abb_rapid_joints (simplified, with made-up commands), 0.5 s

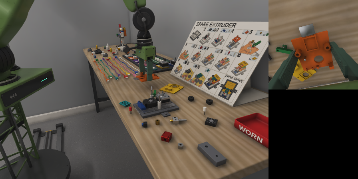R joints -11 37 119 1 24 -21, 728 126 56, 0 1 -100, -51 86 1, 75. Torso joints 597. Base. Camera 846 -644 317, -21 90 -38, 98 20 -7
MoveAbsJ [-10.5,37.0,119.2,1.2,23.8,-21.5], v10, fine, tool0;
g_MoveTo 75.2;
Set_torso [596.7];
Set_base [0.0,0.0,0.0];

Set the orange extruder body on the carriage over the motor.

MoveAbsJ [0.5,35.6,113.4,0.5,31.2,-31.8], v300, fine, tool0;
g_MoveTo 71.3;
